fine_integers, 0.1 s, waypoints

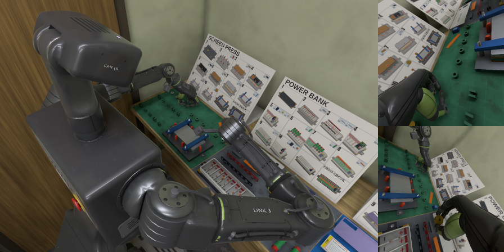R 466 -47 138, 17 -1 -98, 76 64 13, 18, tips 15 30 124, 24 63 125, 6 64 125, -10 43 56, -22 42 51. L 591 298 4, 0 0 -100, -64 77 0, 9, tips 17 -30 106, 18 -64 108, 6 -43 74, -10 -40 66, -22 -39 59. Base. Camera -83 -402 862, 49 50 -72, 72 -69 1
46636,-4741,13824,12609,26977,959,1816,1456,3021,12394,2404,6304,12502,642,6371,12474,-991,4297,5604,-2202,4214,5062,59103,29755,411,-10721,29502,-4,855,1716,-3009,10646,1764,-6379,10760,611,-4347,7381,-1017,-4005,6558,-2155,-3874,5925,0,0,0

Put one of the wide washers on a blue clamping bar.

46563,-4696,13877,12573,27011,973,341,1581,3963,12134,2316,5823,12374,624,5912,12290,-1012,4242,5594,-2136,4131,5098,59096,29743,466,-10698,29577,-16,46,1748,-3625,10676,1819,-5866,10774,658,-4365,7448,-973,-4017,6563,-2175,-3879,5962,-3,-47,-2
